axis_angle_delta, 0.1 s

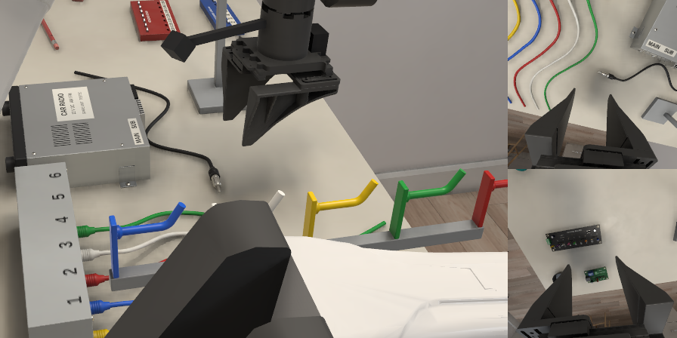R 398 -297 917, -4 1 -100, 0 100 1, 75. L 397 300 908, -5 -1 -100, -13 99 -1, 56. Camera 161 -499 1415, 25 79 -56, 96 -27 6

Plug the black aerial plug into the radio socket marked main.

left position: -0.5 1.1 -0.6; rotation: 0.01 0.00 1.00 13.7; gripper: 4.3
